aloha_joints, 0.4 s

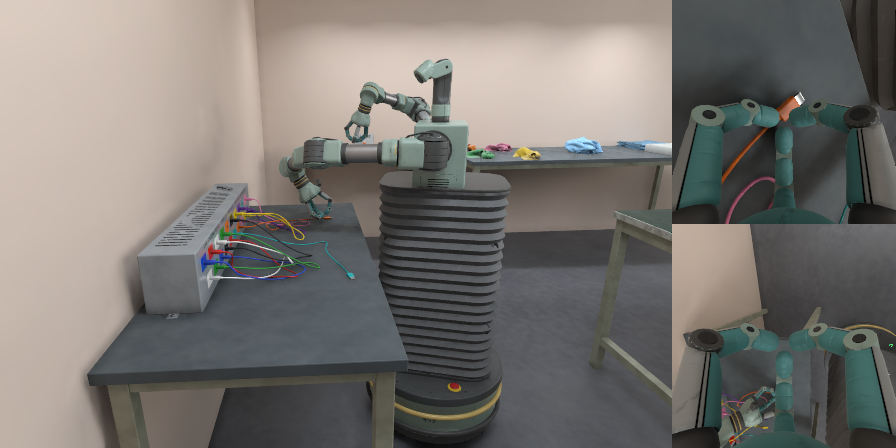R joints 143 72 -116 120 -124 116 24, 423 -413 267, 36 -13 -93, -87 31 -38, 13, tips 0 -14 132, 12 7 132, -13 8 133. L joints 90 4 -111 62 -82 103 -149, 460 -18 14, -52 -11 -85, -82 -19 53, 13, tips 0 14 133, 12 -7 133, -12 -7 133. Torso joints 280. Base. Camera 11 1543 487, 24 -92 -30, -97 -24 -2
[1.579, 0.075, -1.934, 1.087, -1.430, 1.799, -2.605, 0.09, 0.000, 0.014, 0.133, 0.012, -0.007, 0.133, -0.012, -0.007, 0.133, 2.502, 1.260, -2.026, 2.088, -2.160, 2.032, 0.427, 0.09, 0.000, -0.014, 0.132, 0.012, 0.007, 0.132, -0.013, 0.008, 0.133, 0.280, 0.000, 0.000, 0.000]

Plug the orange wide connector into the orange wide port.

[1.558, 0.067, -1.940, 1.065, -1.436, 1.790, -2.616, 0.00, 0.000, 0.007, 0.133, 0.006, -0.003, 0.133, -0.007, -0.004, 0.133, 2.501, 1.259, -2.026, 2.088, -2.160, 2.032, 0.427, 0.09, 0.000, -0.015, 0.132, 0.012, 0.007, 0.132, -0.012, 0.008, 0.133, 0.280, 0.000, 0.000, 0.000]
